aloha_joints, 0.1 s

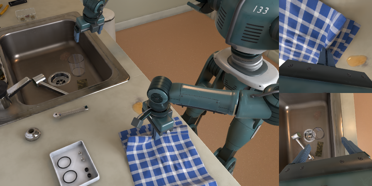R joints 87 73 -91 94 -114 96 -68, 443 -520 996, -1 -43 -90, -100 3 0, 102. L joints 83 17 -90 72 -96 85 -134, 533 58 941, 0 -1 -100, -16 -99 1, 4. Torso joints 436. Camera 914 444 1662, -45 -56 -70, -79 62 1
[1.442, 0.289, -1.569, 1.262, -1.667, 1.491, -2.330, 0.03, 1.517, 1.278, -1.589, 1.643, -1.998, 1.672, -1.184, 0.93, 0.436]

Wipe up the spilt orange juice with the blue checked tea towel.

[1.438, 0.194, -1.577, 1.288, -1.674, 1.501, -2.209, 0.05, 1.517, 1.279, -1.589, 1.643, -1.998, 1.670, -1.185, 0.93, 0.436]
